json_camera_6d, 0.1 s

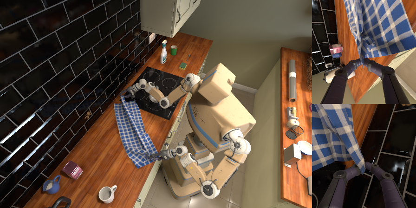R -310 -68 1540, -84 44 33, -53 -48 -70, 0, tips 0 -4 146, 0 7 148. L -31 385 1216, -84 35 43, 55 53 64, 0, tips 0 4 145, 0 -7 148. Camera 2165, 3 -64 -77
{"right": {"position": [-0.310, -0.068, 1.540], "rotation": [0.149, 0.759, -0.634, -0.527, -0.481, -0.701], "gripper": 0.000, "thumb": [0.000, -0.004, 0.146], "index": [0.000, 0.007, 0.148]}, "left": {"position": [-0.031, 0.385, 1.216], "rotation": [0.004, -0.772, 0.636, 0.550, 0.533, 0.643], "gripper": 0.000, "thumb": [0.000, 0.004, 0.145], "index": [0.000, -0.007, 0.148]}}

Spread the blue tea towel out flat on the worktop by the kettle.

{"right": {"position": [-0.286, -0.063, 1.560], "rotation": [0.157, 0.761, -0.630, -0.566, -0.453, -0.688], "gripper": 0.000, "thumb": [0.000, 0.018, 0.133], "index": [0.000, -0.028, 0.124]}, "left": {"position": [-0.016, 0.388, 1.229], "rotation": [0.020, -0.770, 0.637, 0.558, 0.538, 0.632], "gripper": 0.000, "thumb": [0.000, -0.021, 0.130], "index": [0.000, 0.032, 0.120]}}
